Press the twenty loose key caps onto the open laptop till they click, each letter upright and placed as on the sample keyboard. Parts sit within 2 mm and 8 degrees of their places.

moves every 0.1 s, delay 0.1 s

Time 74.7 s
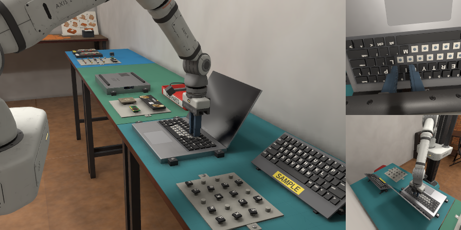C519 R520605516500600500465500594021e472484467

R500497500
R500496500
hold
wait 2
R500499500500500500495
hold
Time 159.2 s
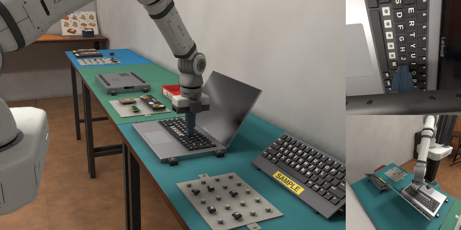C519 R515605513500600500594500535000e470480466

R500510500
hold
R500510500
hold
hold
R501500497500499500526
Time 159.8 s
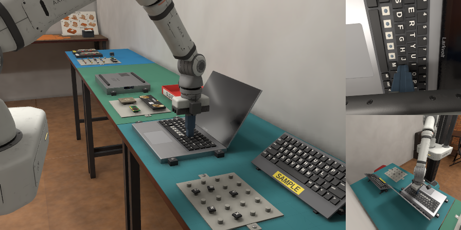C519 R516605513500600500594500535000e471481466

R502491491500496500500
R504485479500491500500
R505483467500485500500
R508489457500480500500
R510495450500476500500
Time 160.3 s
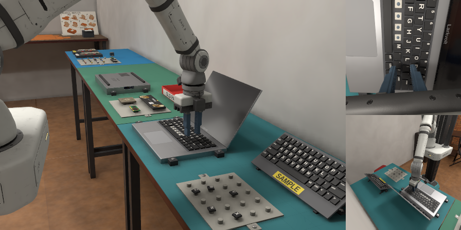C519 R517600503500600500587500549026e471474461

R510498446500475500500
R510499446499475500500
R510500446499475501500
R510500446500474501500
R511499446500474500500
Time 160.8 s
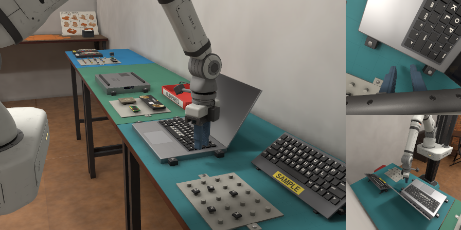C519 R522600475500600500557500582026e476466447

R510500446500474500500
R510500447499474500500
R510500447500475500500
R510500447500475500500
R510500446500474500500
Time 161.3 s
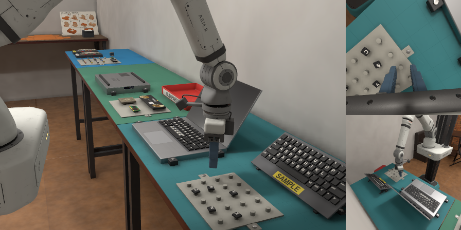C519 R527599450500600500519500598026e481462431

R511500446499474500500
R511500446499474500500
R510501447500475500500
R510504448500475500500
R508510455500477500500
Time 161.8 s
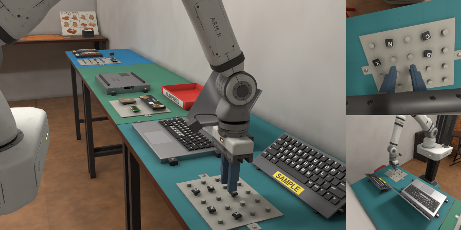C519 R532600420500600501470499595026e485461414

R506515465499481500500
R504517480499487500500
R502515491500492500500
R500510498
R500506500
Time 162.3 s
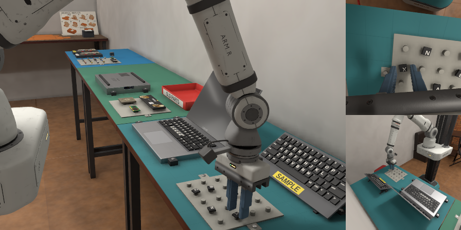C519 R534607407500600500447499585026e489467404

hold
hold
hold
R499500500500500500495
hold
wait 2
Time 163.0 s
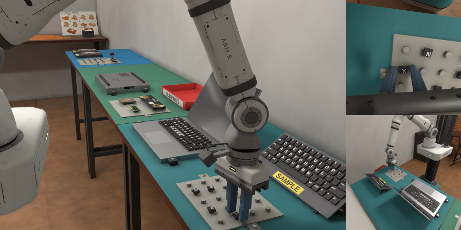C519 R534608407500600500447500585026e490468404

hold
R500499500500500500495
hold
R500500499500500500495
hold
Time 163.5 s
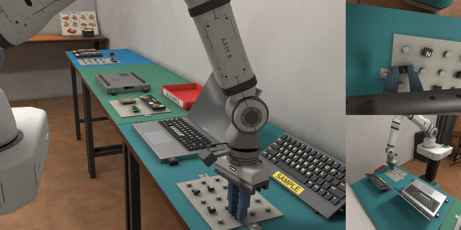C519 R534608407500600500447500585015e490468404

R500500500500500500495
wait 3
R500497500
R500493501
R498490505500501500500
R497489510
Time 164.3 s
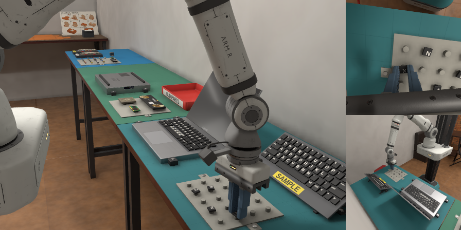C519 R534607407500600500447500585015e490467404

R495490518499502500500
R493491526500502500500
R491493534500502500500
R490495540500502500500
R487498547500502500500
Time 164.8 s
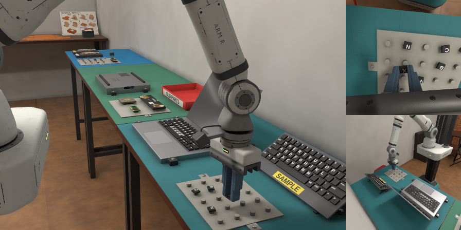C519 R532602418500600500449500586015e486463411

R486499553500502500500
R485500555500502500500
R485500555501502500500
R485500555501502500500
R485500555501502500500
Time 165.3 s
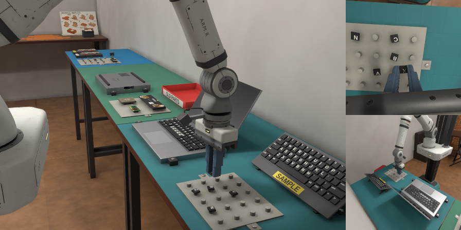C519 R525602444500600499453500588015e482462428

R485500555500502500500
R485500555500502500500
R486499555500502500500
R486499556501502500500
R485500556501502500500
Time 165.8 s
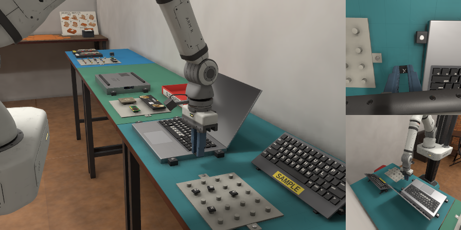C519 R518602473500600499456501590015e476465446

R485500555500502500500
R485500555500502500500
R485500555501502500500
R485500555501502500500
R486500554500502500500
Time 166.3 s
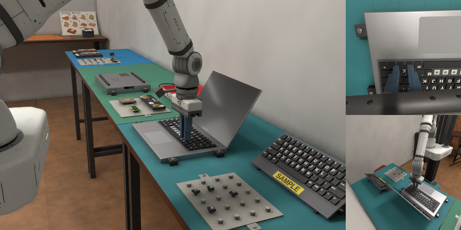C519 R511602499500600499459501591015e469471461

R487500551500502500500
R488500545501502500500
R490500538501502500500
R492501532501502500500
R493503524500502500500
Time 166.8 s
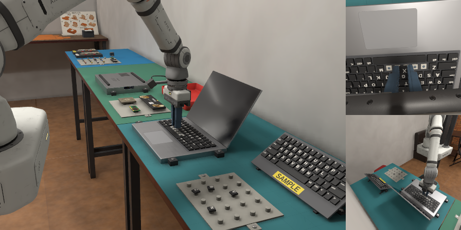C519 R505602525500600500462500593015e463480473

R495504517500502500500
R497505512
R498506507
R499505503
R500504501
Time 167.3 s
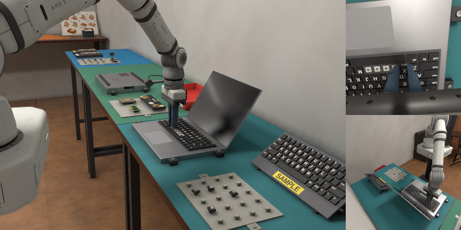C519 R502604536500600500465500594015e461486477

hold
hold
hold
R500500500500500499510
R500500500500500499506
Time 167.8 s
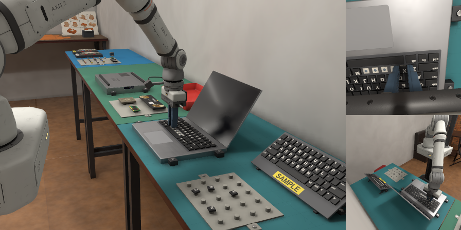C519 R502605536500600500465500594015e461487477

hold
hold
R500499500
R500497500
R500496499
hold
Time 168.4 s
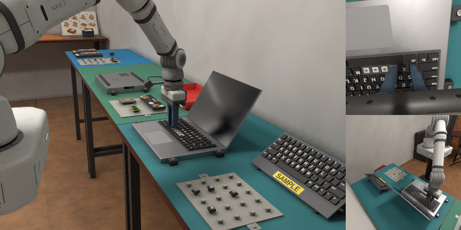C519 R502605536500600500465500594025e461487477

R500499500
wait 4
R500500500500500500495
hold
hold
R500500500500500500495
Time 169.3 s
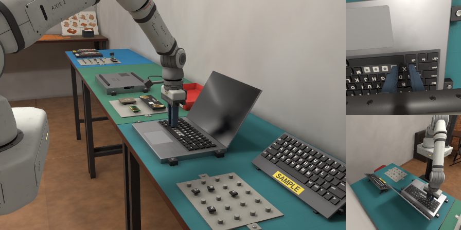C519 R502604536500600500465500594019e461486477

R500500500500500500495
R500499500500500500496
R500499500500500500497
hold
R500500499500500500497
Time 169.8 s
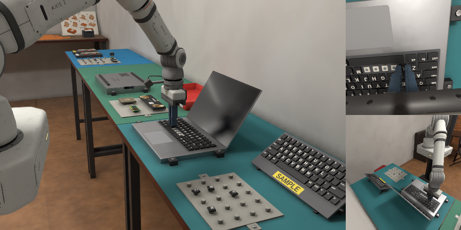C519 R502604536500600500465500594006e461486477

hold
hold
hold
R499501500
R499504500
R499508500
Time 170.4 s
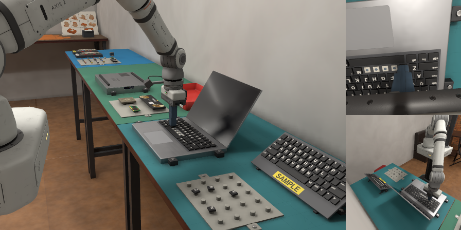C519 R502604536500600500465500594000e461486477

R499509500
R499510500
hold
hold
R500500497500500501526
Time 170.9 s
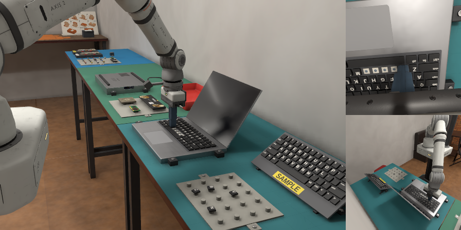C519 R502605536501600500465500594000e461487478

R500491491
R502485479500499500500
R504482467500498500500
R506489456
R507495451500498500500
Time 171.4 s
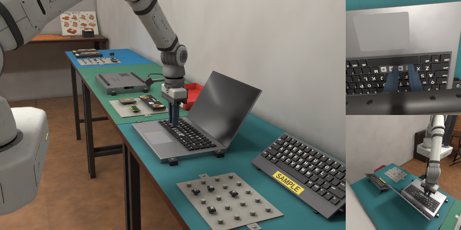C519 R503601528500600500464500593017e461479473

R507498448500497500500
R507499447500497500500
R507500447499497500500
R507500447499497500500
R507499447499497500500
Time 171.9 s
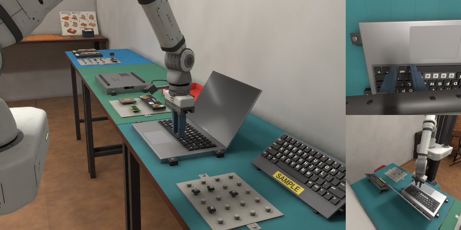C519 R506600502500600500459500591026e466468460

R507499447500497500500
R507500447500497501500
R507500448500497500500
R507500448499497500500
R506500448499497500500
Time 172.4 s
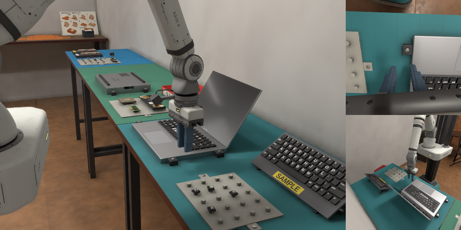C519 R509599474500600501454499589026e471461446

R507500447500497500500
R507500447500497500500
R507501447499497500500
R506504449499497500500
R506510456500498500500
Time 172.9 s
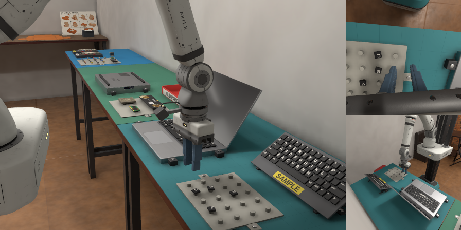C519 R512600447500600500450500586026e476457431

R505515465500498500500
R503517479
R501515491
R500510498
R500506500
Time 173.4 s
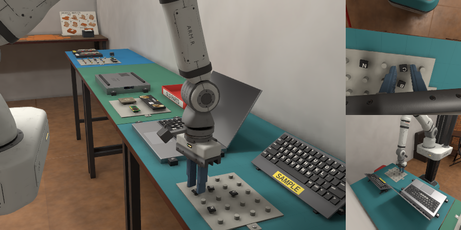C519 R514607431500600500447500585026e483461422

hold
R500501500
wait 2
R500500500500499500495
hold
R499500500500500500500
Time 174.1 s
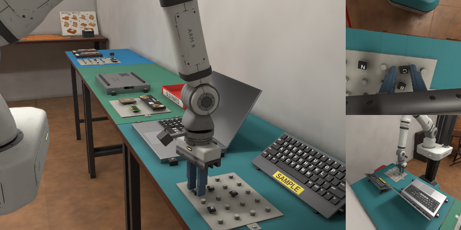C519 R514608431500600500447500585026e484462422

hold
R500499500500500500495
hold
R500500500500500500495
hold
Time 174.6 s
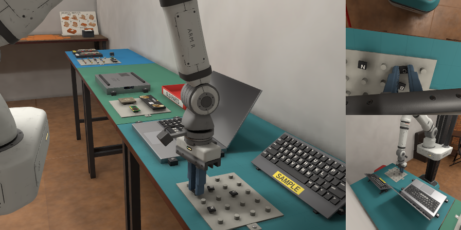C519 R514608431500600500447500585016e484462422

R500500500
R500497500
R500493501500501500500
R499490505
R498489510500501500500
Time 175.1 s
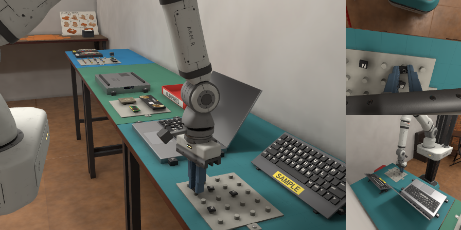C519 R514606432500600500447500585015e483461422

R497490518500502500500
R497491524500503500500
R497493532
R496495538500502500500
R494498544500503500500
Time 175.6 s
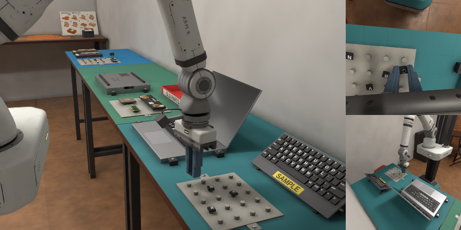C519 R513602444500600500450500587015e478458428

R493499549500503500500
R494500552501502500500
R494500553501502500500
R493500552500502500500
R493500552500503500500
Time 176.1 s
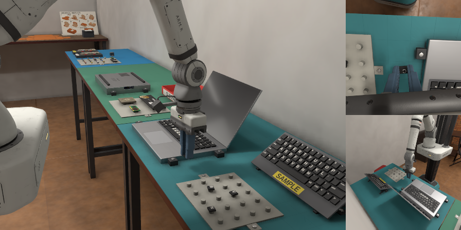C519 R510602470500600500454500589015e474461443

R493500552
R494500552501502500500
R494500552501502500500
R494500552500503500500
R494500552500503500500
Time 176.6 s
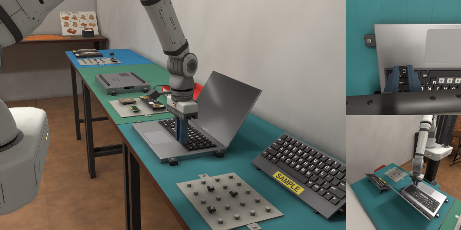C519 R507602497500600500458500591015e468467457

R494500551
R494500548501502500500
R495500543501503500500
R495501536501503500500
R496501530500502500500
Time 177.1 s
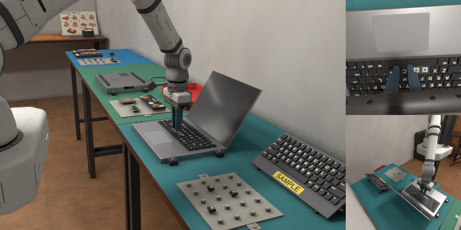C519 R505602521500600500462500593015e464476469

R497502523500502500500
R498504517500502500500
R499505511
R499506506
R500505503
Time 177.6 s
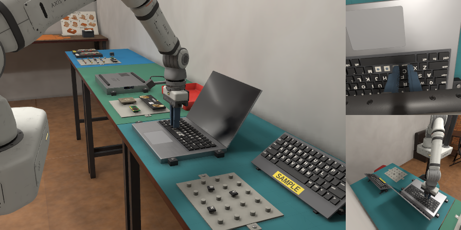C519 R504604531500600500465500594015e462483475

R500504501
R500502500
hold
hold
R500500500500500500510
R500500500500501500506
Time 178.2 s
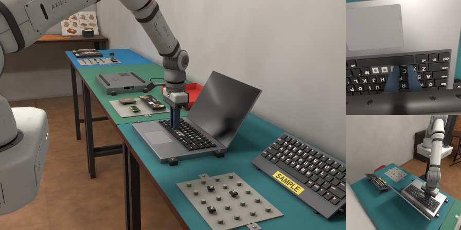C519 R504605531500600500465500594015e463485475

hold
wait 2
R500498500
R500496500
hold
hold
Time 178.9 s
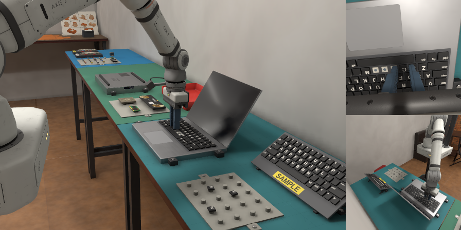C519 R504604532500600500466500594021e462484475

hold
R500500500500500500495
hold
hold
R499499500500500500495
R499499500500500500495
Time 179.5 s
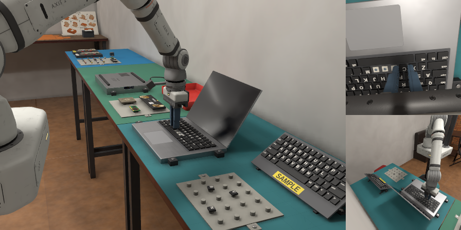C519 R504604532500600500466500594014e462484475

R500499500500500500496
R500500500500500500497
hold
R500500499500500500497
hold
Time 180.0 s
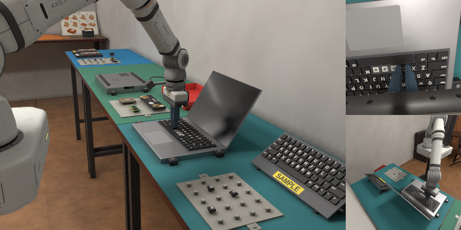C519 R503604532500600500466500594002e462484475

R500501500
R500503500
R500506500
R500508500
R500510500
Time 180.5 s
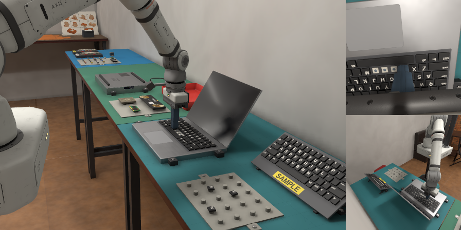C519 R504605531500600500466500594000e463485475

hold
hold
R501500497500499500526
R502491492
R506485479
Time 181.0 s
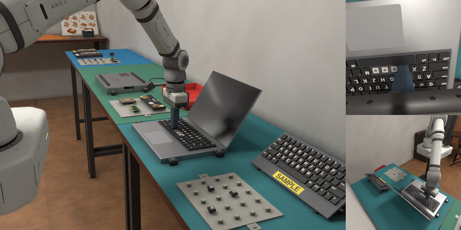C519 R504605531500600500465500594000e463485475

R510483468
R515489458500499500500
R517495452
R517498449500499500500
R517499448500499500500
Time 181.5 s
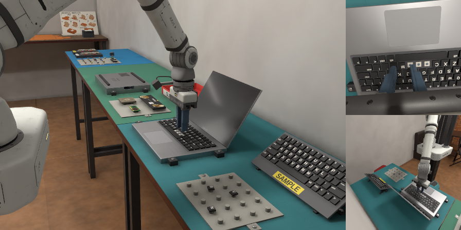C519 R510600511500600500464500593026e466474466

R517500448499498500500
R518499448
R517499449
R518499449500499500500
R517500448
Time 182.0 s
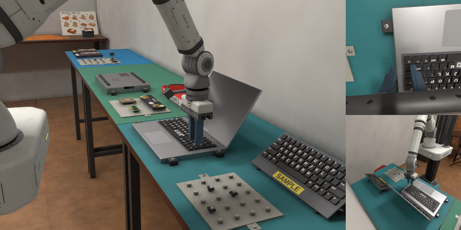C519 R519599485500600500462500593026e473467452

R518500448500499500500
R517500448500499500500
R517500449499498500500
R518500449
R517500449500499500500
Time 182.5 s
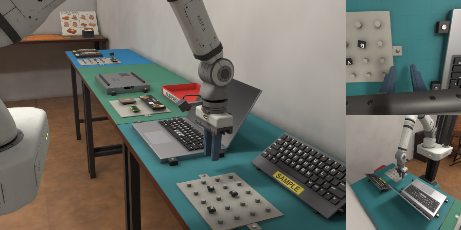C519 R527599460500600500460500592026e480464437

R517501448500499500500
R517504450
R515510457499499500500
R512515467
R507517480500499500500
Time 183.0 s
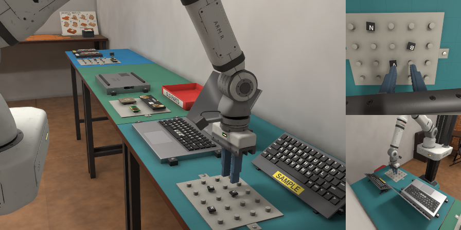C519 R535602433500600500458500591026e486465421

R503515491
R500510498
R500506500
hold
hold
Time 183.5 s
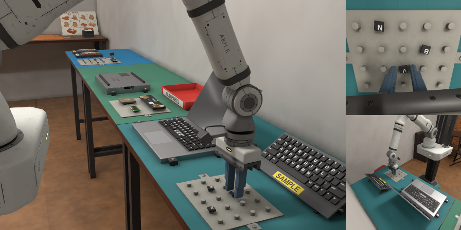C519 R537608429500600500457500590026e490470419

hold
R499500500500500500495
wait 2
R500500500500500500495
hold
R500500500500500500495
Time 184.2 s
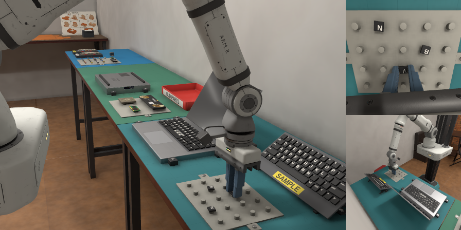C519 R537608429500600500457500590018e490470419

hold
R500499500500500500495
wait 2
R500498500
R500495500
R499492503
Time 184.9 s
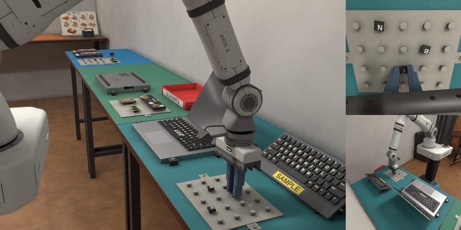C519 R537608429500600500457500590015e490470419

R497490507
R495489513500501500500
R493490520
R490492527500501500500
R488494534500501500500
